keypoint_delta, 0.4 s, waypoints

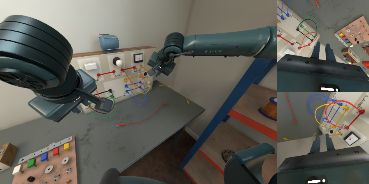R 90 206 475, -12 74 66, -86 -41 30, 20. L -181 202 210, -29 83 47, -52 27 -81, 19. Base. Head -14 35. Camera 500, 0 57 82, 100 0 0

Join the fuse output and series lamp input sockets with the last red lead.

R553596567593505456594522487 L579630612459493420428506434 E499500
